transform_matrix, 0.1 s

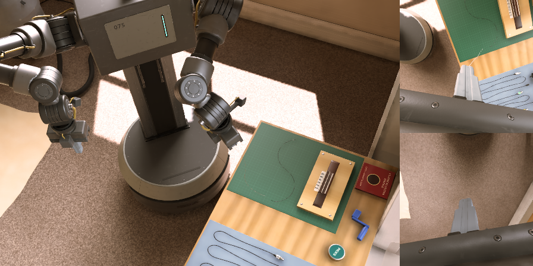R 419 -300 1035, 0 0 -100, 34 94 0, 0. L 588 144 1065, -6 24 -97, 97 23 0, 0. Camera 1334 -68 2315, -54 9 -84, 31 95 -10
right matrix: -0.941 0.339 0.001 0.419 0.339 0.941 0.003 -0.300 0.000 0.003 -1.000 1.035; gripper: 0.000
left matrix: -0.220 0.974 -0.058 0.588 0.944 0.227 0.238 0.144 0.245 -0.002 -0.969 1.065; gripper: 0.000

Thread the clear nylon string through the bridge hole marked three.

right matrix: -0.939 0.343 -0.003 0.420 0.343 0.939 -0.001 -0.300 0.002 -0.002 -1.000 1.035
left matrix: -0.051 0.998 -0.019 0.577 0.955 0.055 0.292 0.130 0.293 -0.003 -0.956 1.057
